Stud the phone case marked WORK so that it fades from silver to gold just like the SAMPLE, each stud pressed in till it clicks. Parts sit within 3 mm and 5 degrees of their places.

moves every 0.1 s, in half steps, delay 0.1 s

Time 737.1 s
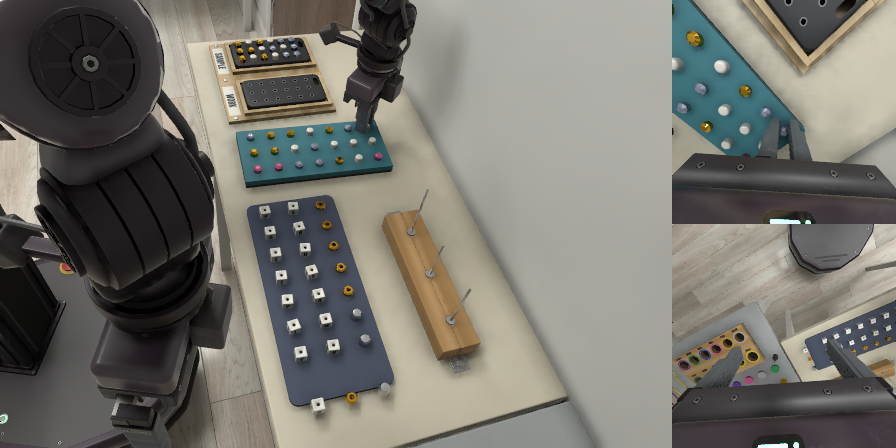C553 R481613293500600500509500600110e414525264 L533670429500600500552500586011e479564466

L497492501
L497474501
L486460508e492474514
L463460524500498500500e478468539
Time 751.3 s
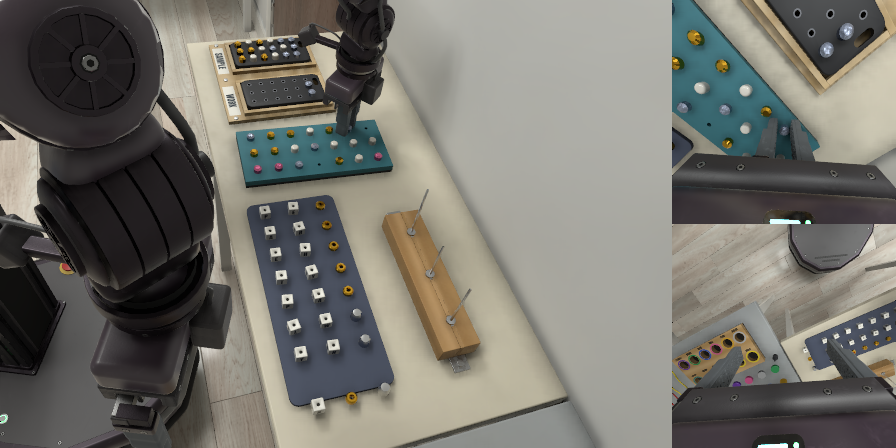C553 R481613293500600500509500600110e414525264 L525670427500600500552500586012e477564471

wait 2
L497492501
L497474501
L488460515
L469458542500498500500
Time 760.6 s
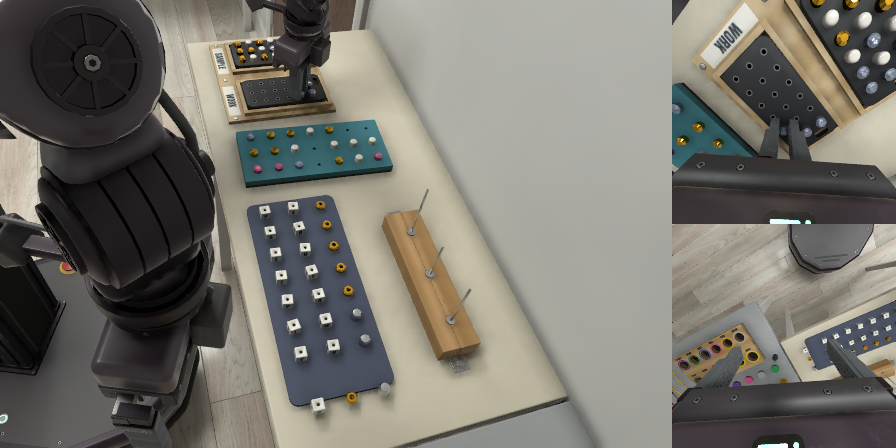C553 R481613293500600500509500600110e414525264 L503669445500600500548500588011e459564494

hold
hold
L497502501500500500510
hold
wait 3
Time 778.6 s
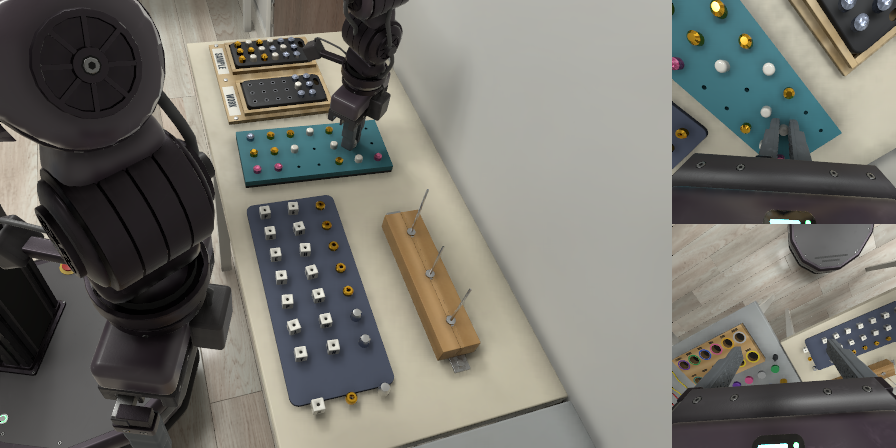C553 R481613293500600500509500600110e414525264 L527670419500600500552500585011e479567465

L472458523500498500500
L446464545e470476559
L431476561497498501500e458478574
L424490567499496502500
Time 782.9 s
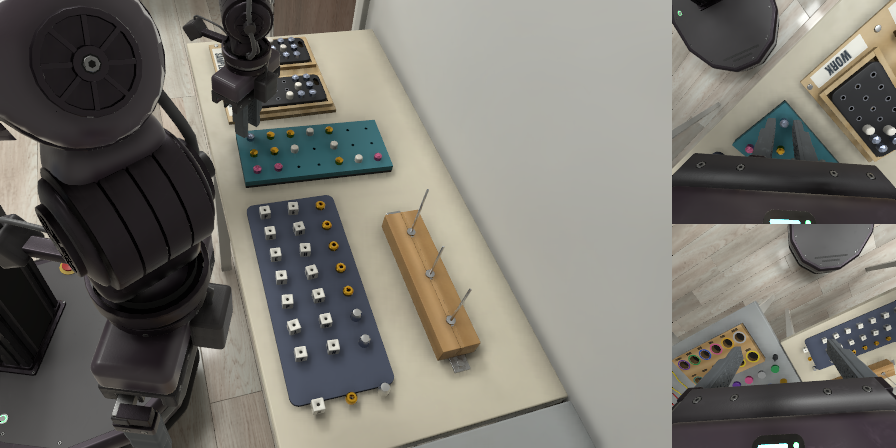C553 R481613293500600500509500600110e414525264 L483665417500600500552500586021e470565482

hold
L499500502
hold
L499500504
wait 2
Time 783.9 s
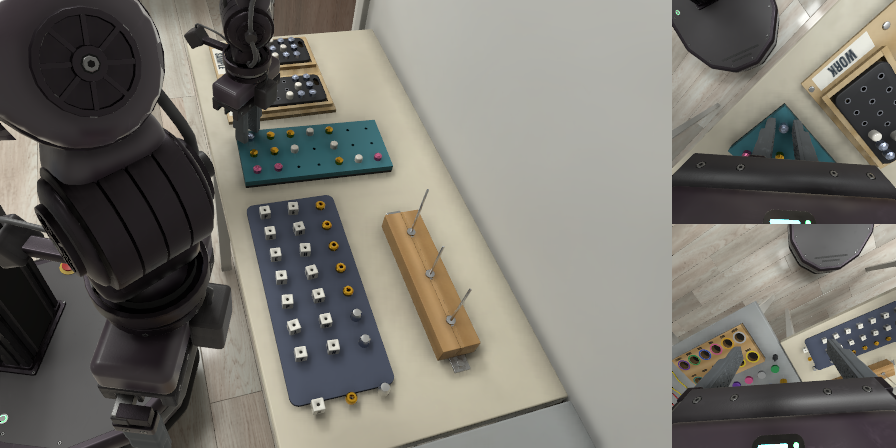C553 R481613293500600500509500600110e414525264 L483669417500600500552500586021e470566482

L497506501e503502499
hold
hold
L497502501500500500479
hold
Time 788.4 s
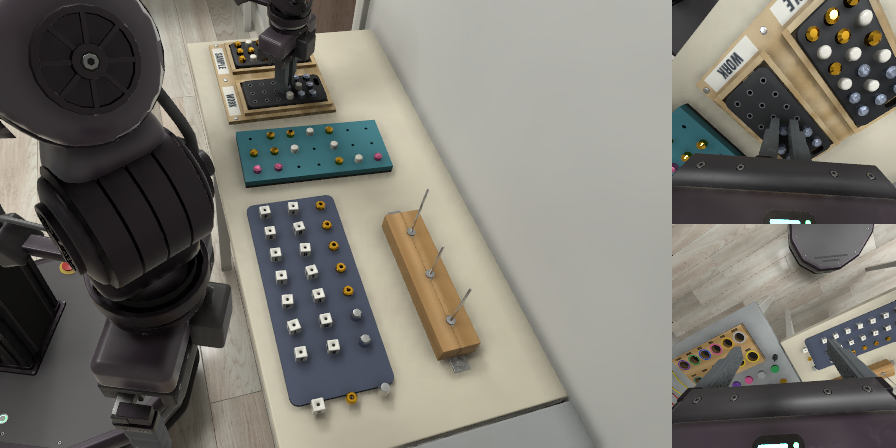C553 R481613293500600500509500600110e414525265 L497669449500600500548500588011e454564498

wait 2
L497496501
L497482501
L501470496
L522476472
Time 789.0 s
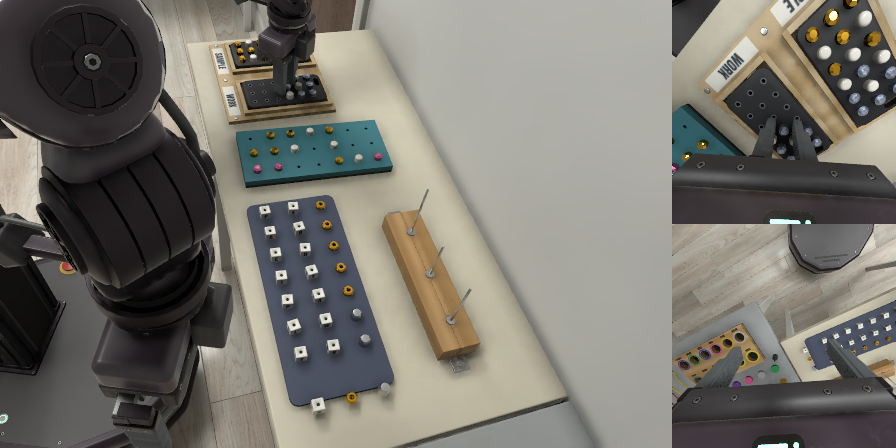C553 R481613293500600500509500600110e414525264 L497667449500600500548500588021e454564498

L543488446500502500500
L558496428e570492435
L563496421500502500500e574492421
L563496421
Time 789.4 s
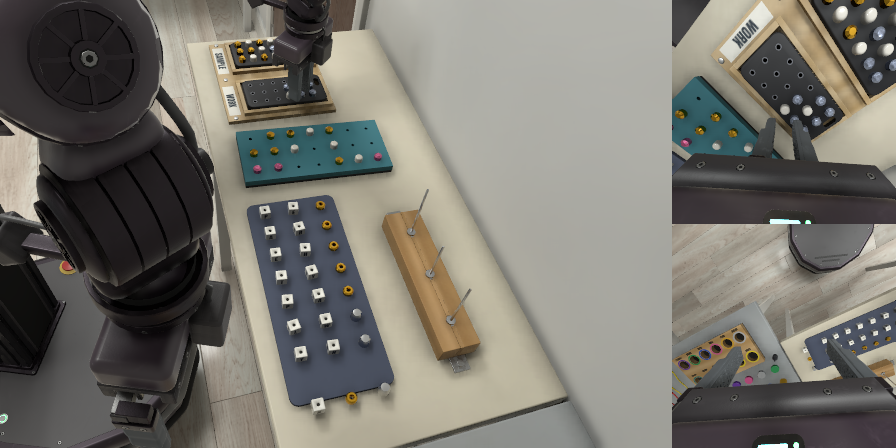C553 R481613293500600500509500600110e414526265 L504664441500600500549500587021e463563490

L561498421500502500500
L560502423500504500500
L562500423
L551504434499502497500
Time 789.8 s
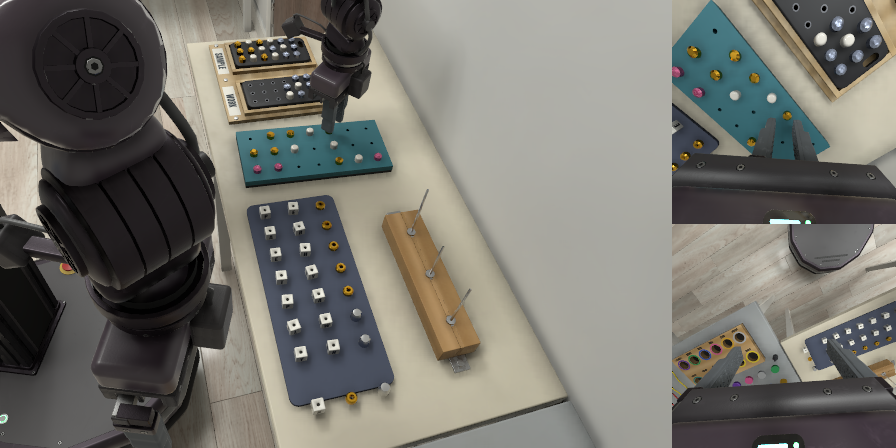C553 R481613293500600500509500600110e414524264 L520664421499600500551500586021e477563472

L539502449499502497500
L521500474
hold
hold
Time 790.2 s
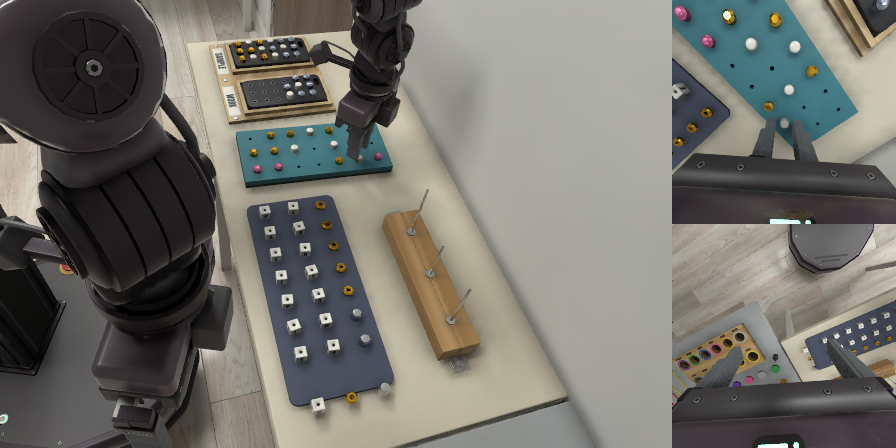C553 R481613293500600500509500600110e414524264 L529665409500600500552500586021e482565459

hold
hold
hold
hold
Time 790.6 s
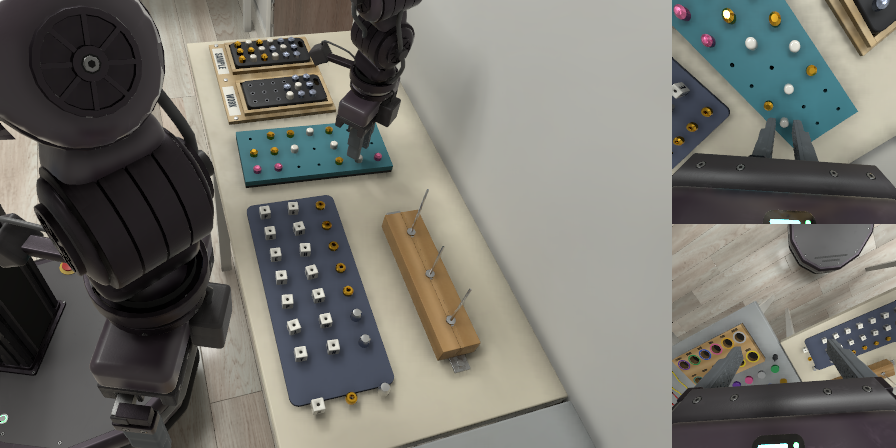C553 R481613293500600500509500600110e414524264 L529665410500600500552500586021e482565459

L499500504
hold
hold
hold
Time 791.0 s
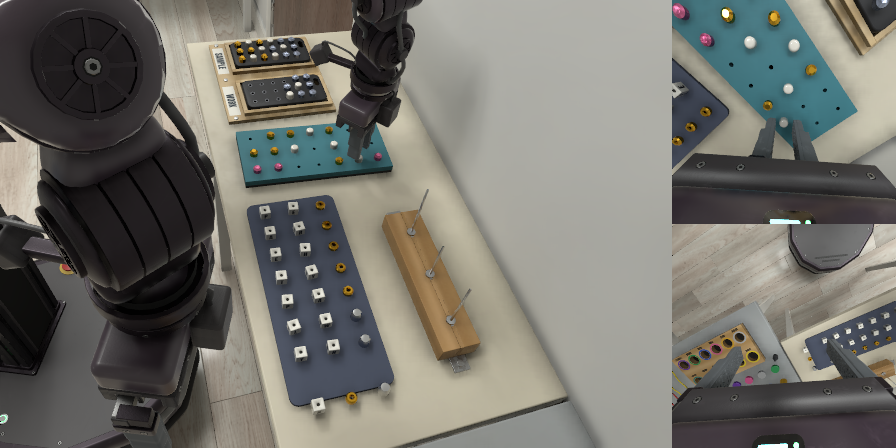C553 R481613293500600500509500600110e414524264 L529665410500600500552500586021e482565459

L497514501
L497530501
L497528503
L497514503
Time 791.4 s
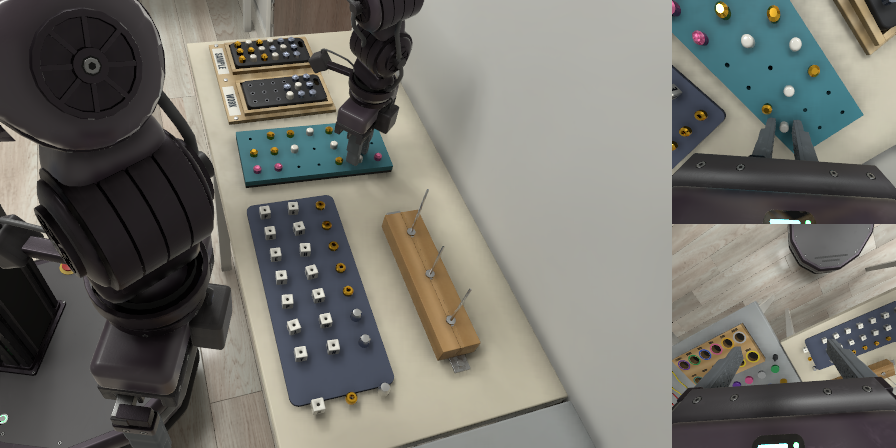C553 R481613293500600500509500600110e414524264 L529669410500600500552500586021e482567458

L497504501
L497502501500500500479
hold
hold
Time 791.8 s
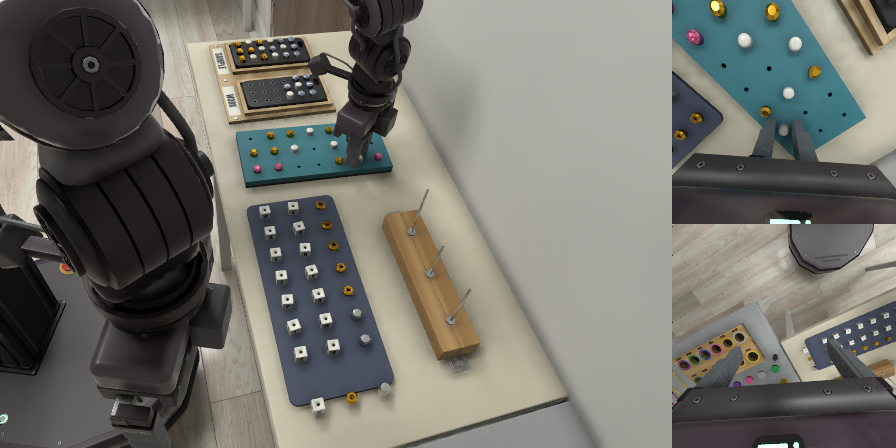C553 R481613293500600500509500600110e414524264 L529670410500600500551500586021e482568458

hold
hold
hold
L497498501
L497484501
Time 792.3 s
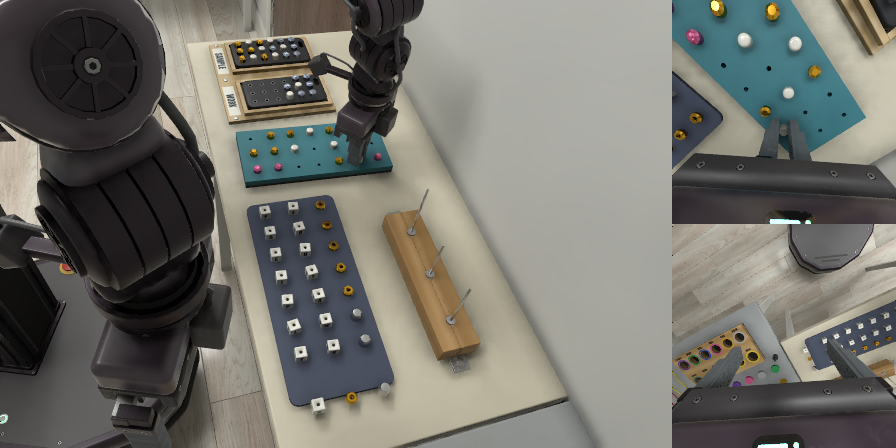C553 R481613293500600500509500600110e414524264 L529670410500600500551500586011e482568458

L495466507
L478460528
L459466551
L448478568500498500500
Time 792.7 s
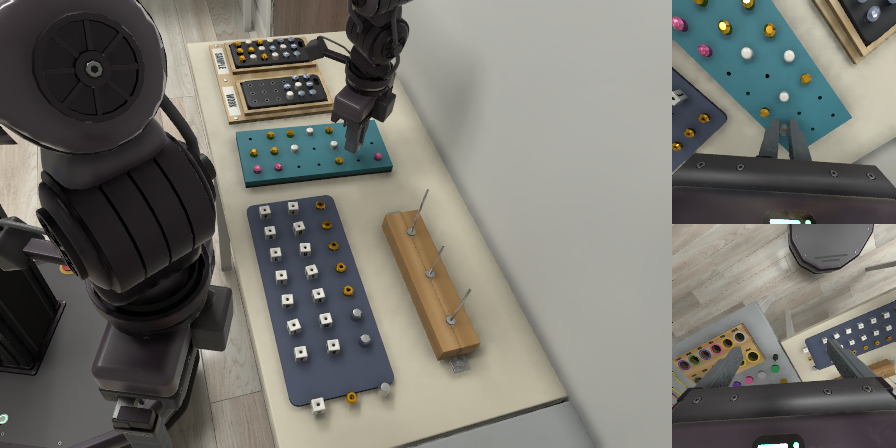C553 R481613293500600500509500600110e414524264 L526664413500600500552500586011e481565462

L445488575e464486576
L442496576499498502500e458486574
L443498574
L441500574500498500500
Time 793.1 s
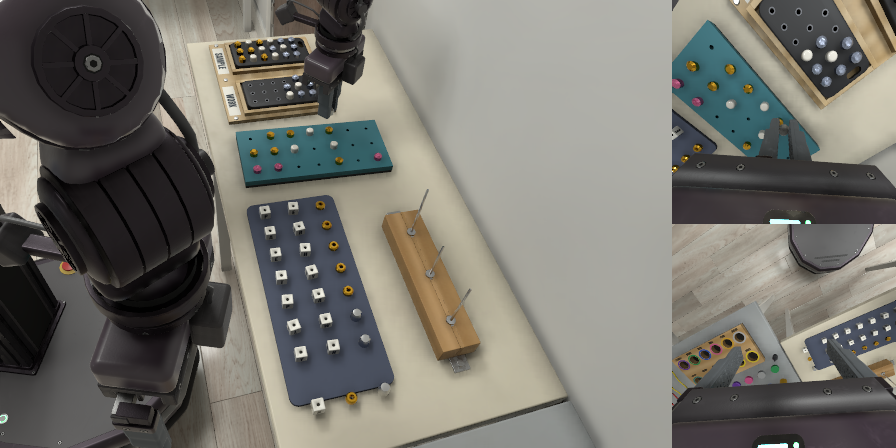C553 R481613293500600500509500600110e414524264 L514662430500600500550500586011e472562479

L444500573
L443502574500498500500
L444504573
L451504560502498501500
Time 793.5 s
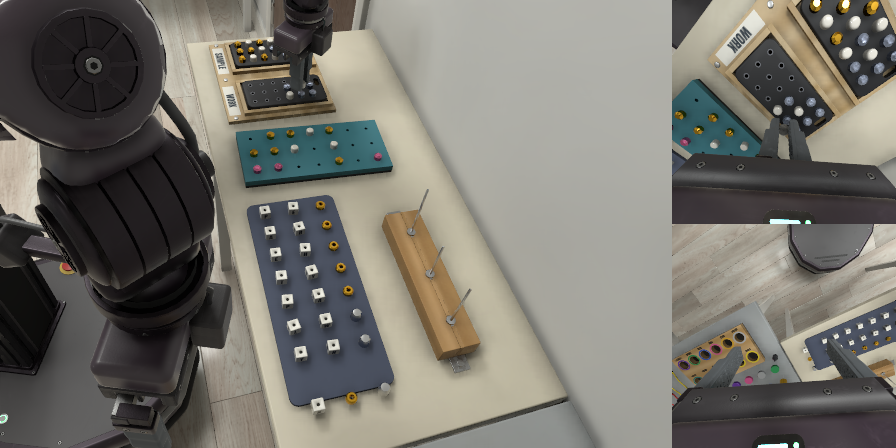C553 R481613293500600500509500600110e414524264 L502662446500600499549500587011e459562495

L462502548
L479500526500498500500
hold
hold
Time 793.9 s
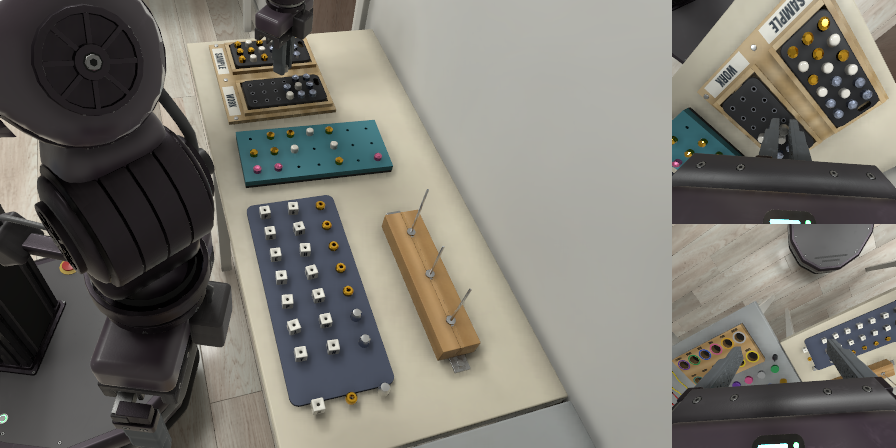C553 R481613293500600500509500600110e414524264 L495663454500600500548500588011e448563502

hold
hold
hold
Re500510504 L497516501e506516496
L499530502
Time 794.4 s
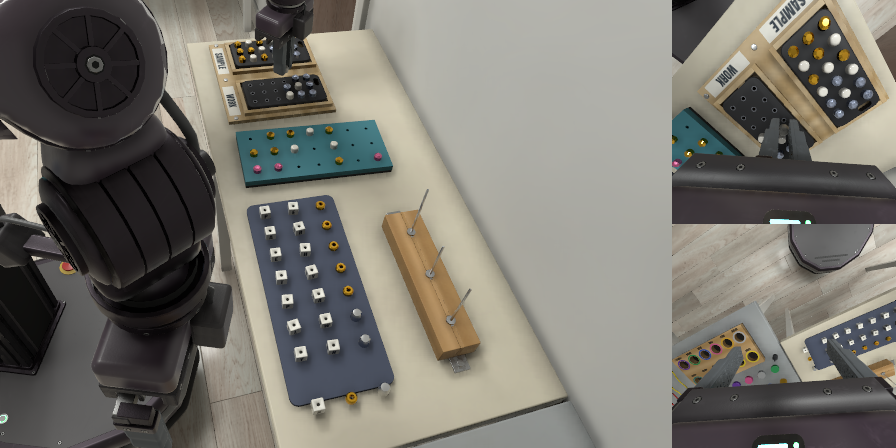C553 R481613293500600500509500600110e414524264 L495663454500600500548500588011e448563502

L500526500
L501512498
L498508499
L497506501
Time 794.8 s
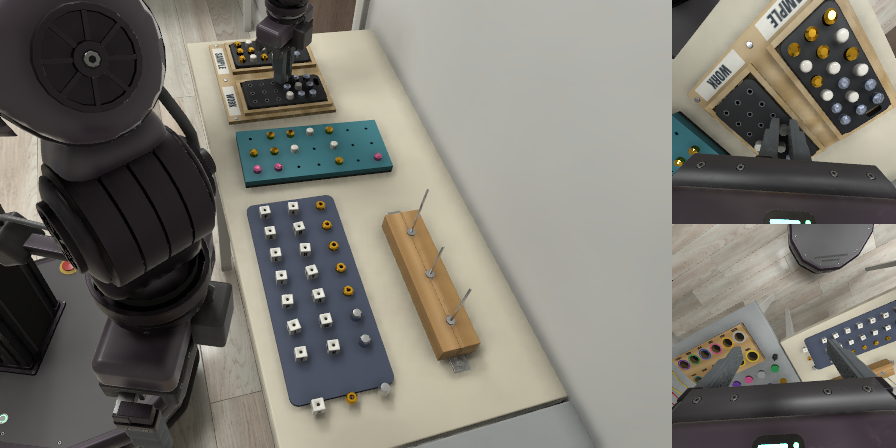C553 R481613293500600500509500600110e414525264 L496668454500600500548500588011e449566502

hold
hold
L498502499500500500510
hold
hold
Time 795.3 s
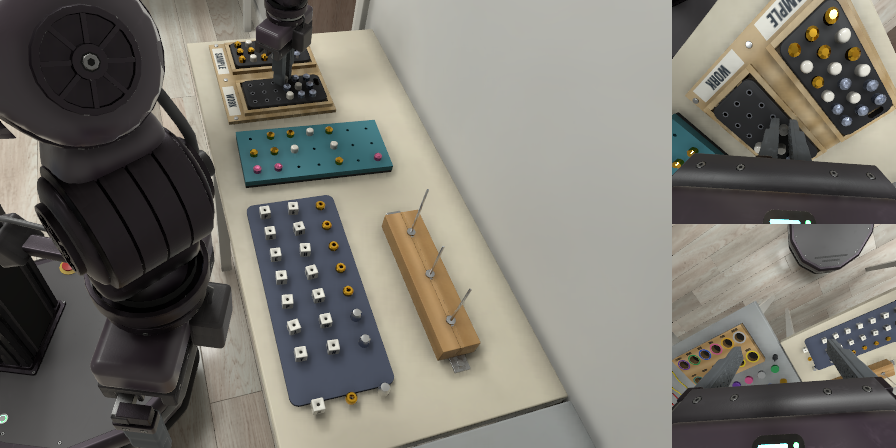C553 R481613293500600500509500600110e414525264 L496669454500600500548500588011e449566502

hold
hold
hold
L499496502
L499482502
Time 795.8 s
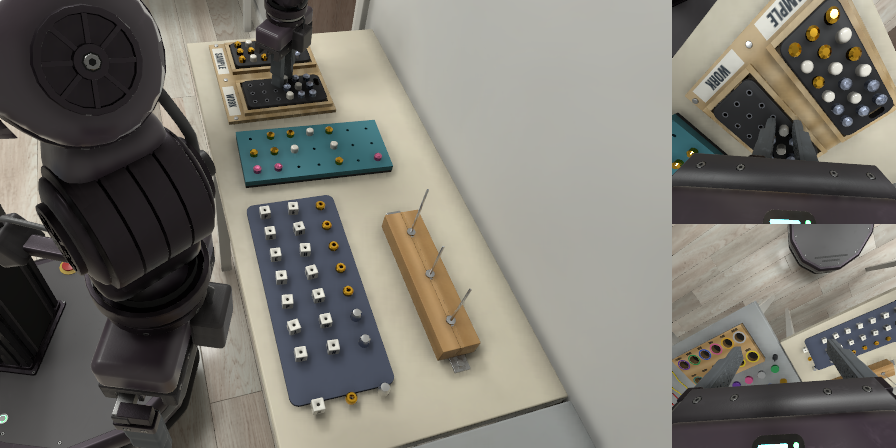C553 R481613293500600500509500600110e414525264 L496669454500600500548500588021e449566501

L501470496
L517476472500502500500
L536488447
L546494432500502500500
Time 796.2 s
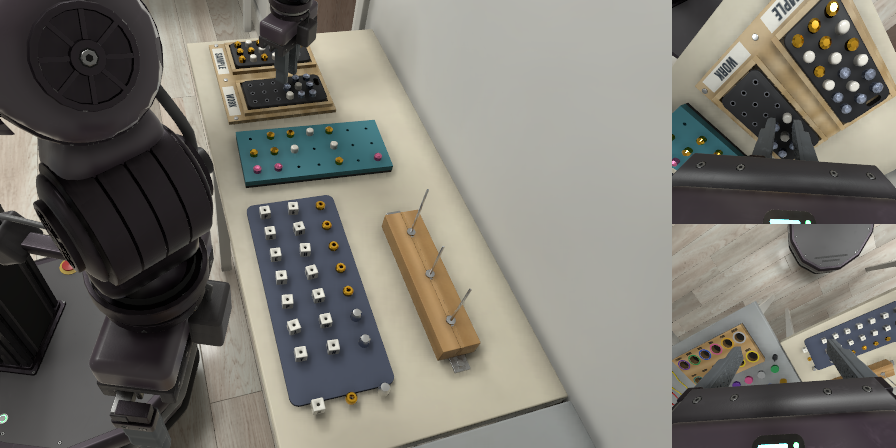C553 R481612294500600500509500600110e414525264 L497665452500600500548500588021e451565501

L551496425500504500500
L553498424e570494431
L550502427500502500500e564496428
L544502438500504500500e551504434
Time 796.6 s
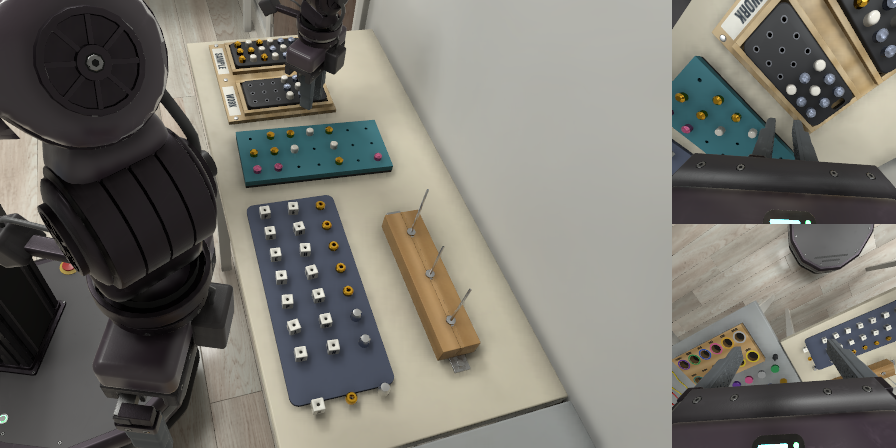C553 R481613293500600500509500600110e414525264 L510664434500600500550500586021e465565488

L531504452
L518500475
L505498493
L497498501
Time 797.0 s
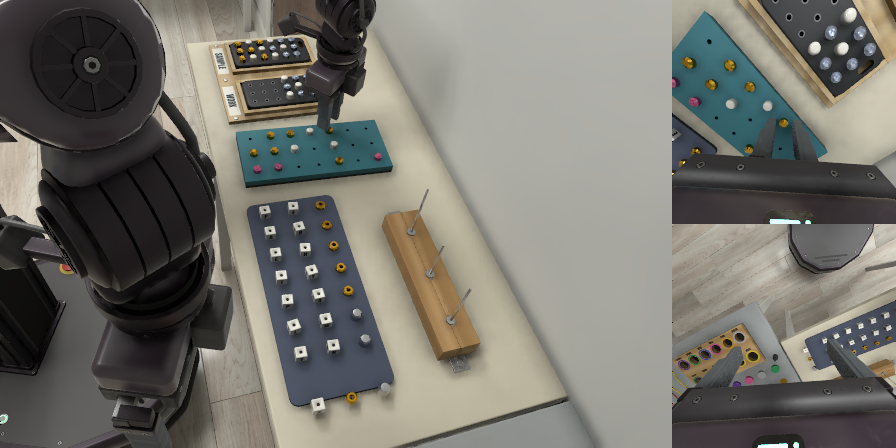C553 R481613293500600500509500600110e414525264 L517665425499600500552500586021e473566477

hold
hold
hold
L499516502
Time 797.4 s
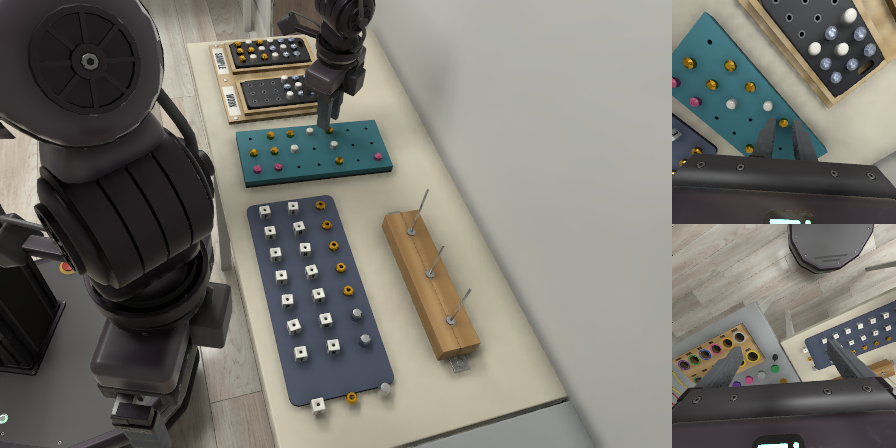C553 R481613293500600500509500600110e414525264 L516665425500600500552500586021e473566477

L499530502
L497528501
L497516501
hold
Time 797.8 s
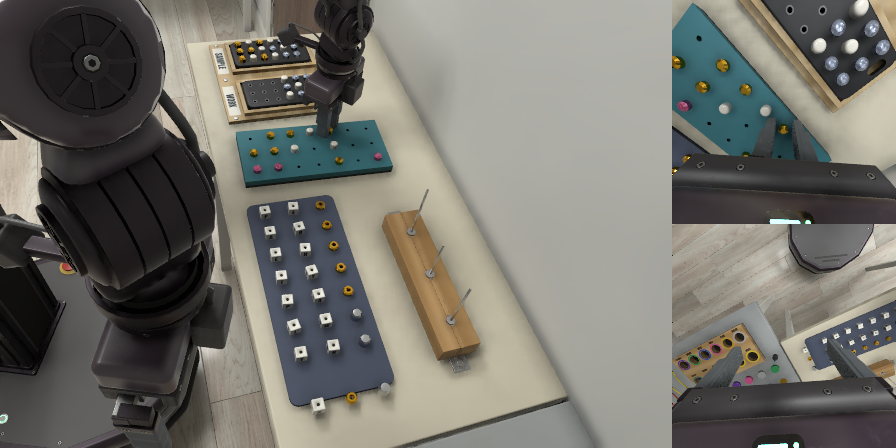C553 R481613293500600500509500600110e414525264 L517670425500600500552500586021e474568477

L497502501500500500479
hold
hold
hold
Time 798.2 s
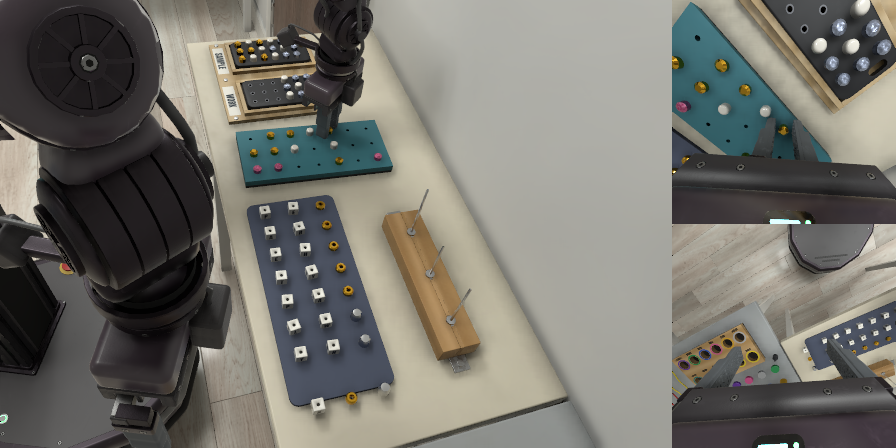C553 R481613293500600500509500600110e414525264 L517670425500600500552500586019e474568476

hold
hold
L497498501
L497484501
L492466503
